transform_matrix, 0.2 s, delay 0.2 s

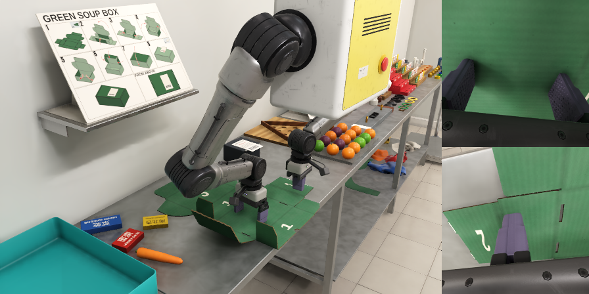R 201 -233 51, 0 0 -100, -7 100 0, 0. L 258 -23 15, 0 0 -100, 99 -10 0, 94. Base. Camera -441 942 763, 60 -70 -39, -76 -65 0
right matrix: -0.997 -0.071 0.001 0.201 -0.071 0.997 0.002 -0.233 -0.002 0.002 -1.000 0.051; gripper: 0.000
left matrix: 0.102 0.995 0.000 0.258 0.995 -0.102 0.003 -0.023 0.003 0.000 -1.000 0.015; gripper: 0.094
base: 0.000 0.000 0.000

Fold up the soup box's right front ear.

right matrix: -0.996 -0.085 -0.005 0.150 -0.085 0.996 -0.004 -0.262 0.005 -0.003 -1.000 0.014
left matrix: 0.103 0.995 0.000 0.256 0.995 -0.103 0.001 -0.025 0.001 0.000 -1.000 0.006
